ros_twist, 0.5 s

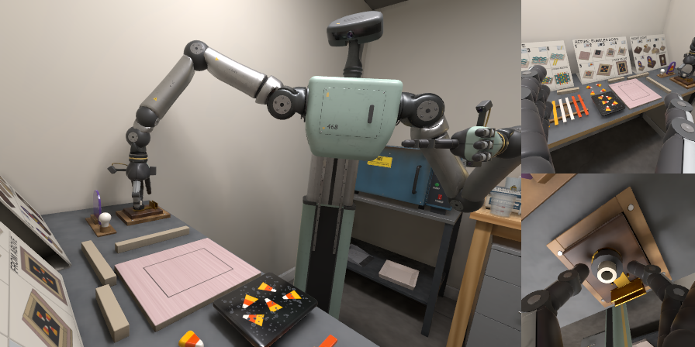R 238 -711 57, 1 1 -100, -89 -45 -1, 43, tips 0 -31 145, 23 102 129, 0 30 147, -23 102 129. L 424 137 346, 47 -88 -7, -88 -47 -5, 126, tips 0 76 145, 23 -74 147, 0 -74 147, -23 -74 147. Base. Camera 1000 -162 338, -98 -14 -17, -16 98 8

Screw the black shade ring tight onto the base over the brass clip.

right_twist: {linear: {x: 0.000, y: -0.001, z: -0.008}, angular: {x: -0.02, y: 0.01, z: 1.05}}
right_gripper: {position: 0.030}
right_thumb: {thumb_x: 0.000, thumb_y: 0.010, thumb_z: 0.000}
right_index: {index_x: 0.000, index_y: 0.000, index_z: 0.000}
right_middle: {middle_x: 0.000, middle_y: -0.013, middle_z: 0.000}
right_ring: {ring_x: 0.000, ring_y: 0.000, ring_z: 0.000}
left_twist: {linear: {x: 0.000, y: 0.000, z: 0.000}, angular: {x: 0.00, y: 0.00, z: 0.00}}
left_gripper: {position: 0.126}
left_thumb: {thumb_x: 0.000, thumb_y: 0.000, thumb_z: 0.000}
left_index: {index_x: 0.000, index_y: 0.000, index_z: 0.000}
left_middle: {middle_x: 0.000, middle_y: 0.000, middle_z: 0.000}
left_ring: {ring_x: 0.000, ring_y: 0.000, ring_z: 0.000}
cmd_vel: {linear: {x: 0.000, y: 0.000}, angular: {z: 0.000}}
